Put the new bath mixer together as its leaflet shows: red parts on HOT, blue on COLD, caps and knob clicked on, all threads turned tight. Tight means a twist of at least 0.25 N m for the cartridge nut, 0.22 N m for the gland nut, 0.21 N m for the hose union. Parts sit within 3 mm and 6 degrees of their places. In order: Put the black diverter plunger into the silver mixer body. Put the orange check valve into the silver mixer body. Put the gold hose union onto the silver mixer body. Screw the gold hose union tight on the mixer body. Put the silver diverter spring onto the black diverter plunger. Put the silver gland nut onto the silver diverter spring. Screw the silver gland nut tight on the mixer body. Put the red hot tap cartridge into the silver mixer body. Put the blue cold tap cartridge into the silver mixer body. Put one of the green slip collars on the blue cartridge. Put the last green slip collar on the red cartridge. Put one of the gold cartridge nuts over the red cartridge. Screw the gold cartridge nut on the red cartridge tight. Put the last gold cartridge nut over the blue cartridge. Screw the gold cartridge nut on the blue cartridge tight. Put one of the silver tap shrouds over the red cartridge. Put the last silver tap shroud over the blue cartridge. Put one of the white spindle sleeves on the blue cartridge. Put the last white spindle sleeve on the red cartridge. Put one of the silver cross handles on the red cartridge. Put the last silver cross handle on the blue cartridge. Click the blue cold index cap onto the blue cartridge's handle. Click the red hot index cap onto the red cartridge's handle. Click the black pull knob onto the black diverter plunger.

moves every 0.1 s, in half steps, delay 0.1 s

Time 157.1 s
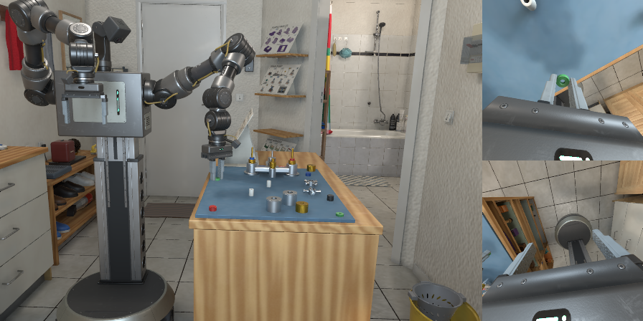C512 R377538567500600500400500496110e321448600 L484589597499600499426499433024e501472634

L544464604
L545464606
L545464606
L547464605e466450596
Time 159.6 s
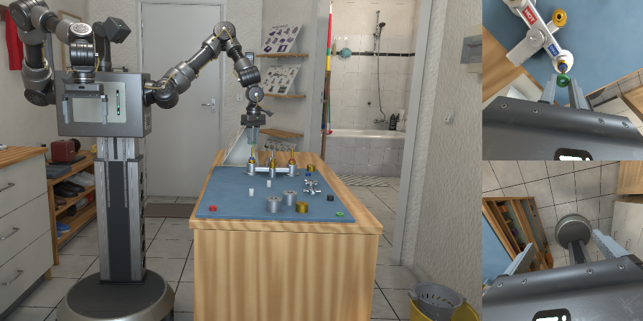C512 R377538567500600500400500496110e321448600 L518569673499600500426499433024e484453700

L499506498
L501510498
L500512500
L500512500
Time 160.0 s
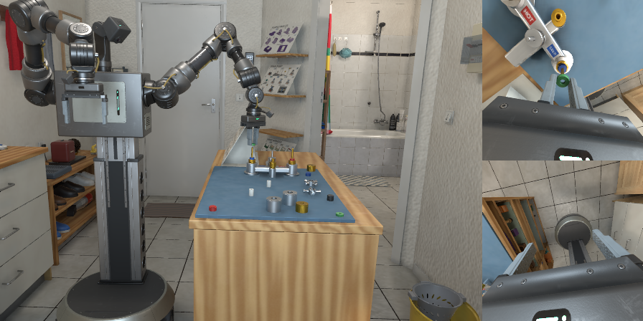C512 R377538567500600500400500496110e321448600 L518571673499600500426499433024e484453700

L498512501
L500512500
L500512500
L500514500
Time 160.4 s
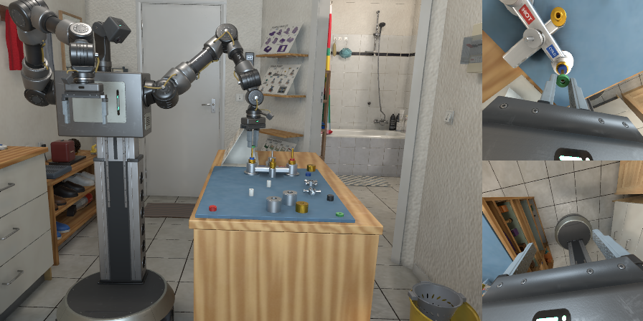C512 R376538567500600500400500496110e321448600 L518573673499600500426499433024e486455700

L500514500
L498512501
L498512501
L498512501
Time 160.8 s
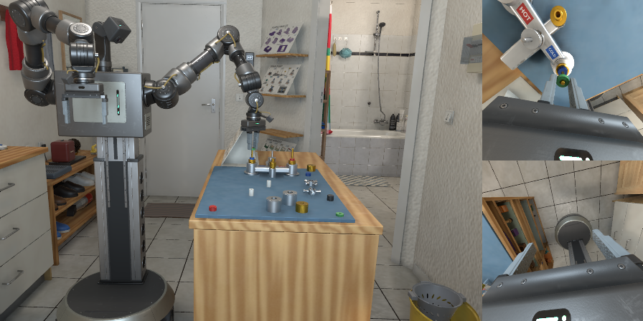C512 R377538567500600500400500496110e321448600 L518575673499600500426499433024e488457700

L500514500
L502512499
L499512498
L499512498
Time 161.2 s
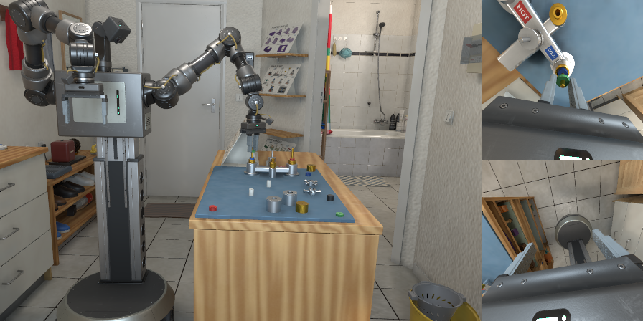C512 R377538567500600500400500496110e321448600 L518578673499600500426499433024e489458700

L498512501
L500512500
L500514500
L500514500
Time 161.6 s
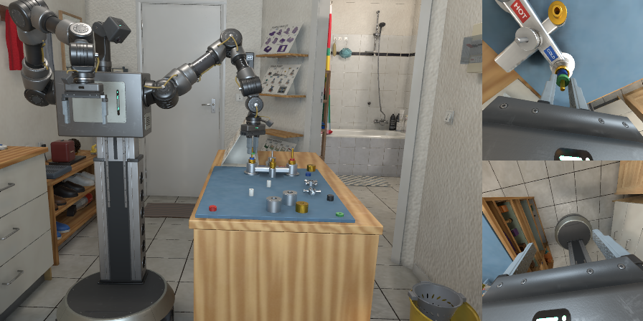C512 R377538567500600500400500496110e321448600 L518580673499600500426499433024e491460699

L498512501
L498512501
L498512501
L500512500
